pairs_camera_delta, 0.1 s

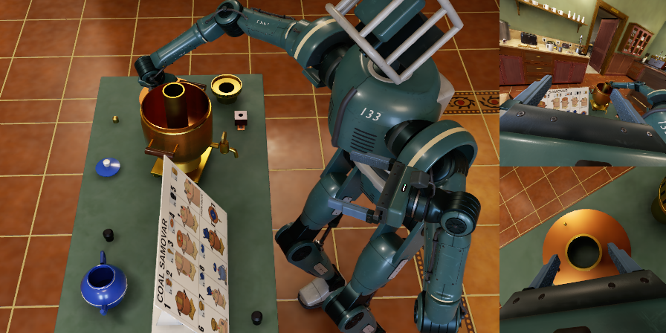R -276 -253 2074, 14 19 97, 96 20 -18, 90. L 178 24 1166, -90 -28 33, 43 -71 56, 110. Base. Camera 1462, 0 -65 -76

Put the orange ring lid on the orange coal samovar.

R: position x=+2 y=+7 z=+15 rotation rx=+0.0 ry=-0.1 rz=+0.0 | L: position x=+0 y=+0 z=+0 | base forward=+0 left=+0 turn_left=+0.0
